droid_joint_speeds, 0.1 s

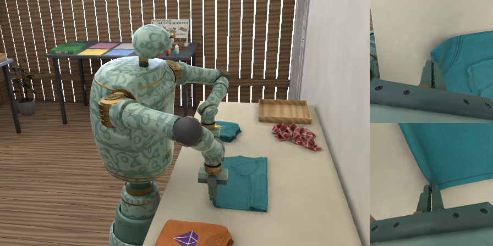R joints 100 20 -129 111 -119 63 -22, 377 -97 38, 0 -1 -100, 99 16 0, 5. L joints 75 56 -106 142 85 -96 39, 259 206 67, -1 0 -100, 99 15 -1, 3. Torso joints 342. Base. Camera 745 -1338 919, -33 86 -40, 94 35 -3

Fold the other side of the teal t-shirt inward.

[0.08, -0.01, 0.06, -0.08, 0.16, 0.04, -0.16, 0.94, 0.33, 0.07, 0.18, -0.11, 0.52, -0.04, -0.26, 1.00, 0.000, 0.000, 0.000, 0.00]
